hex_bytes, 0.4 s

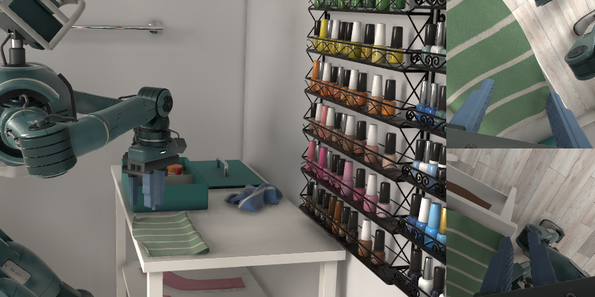R -137 417 1448, 0 100 0, -58 0 -81, 18. L -187 507 1736, -1 100 0, -84 0 54, 60. Base. Camera 1273, 0 20 98, 100 -2 0

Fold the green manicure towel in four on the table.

89885374C8097FE76AD6483C66F8018017FDCD374E800800800
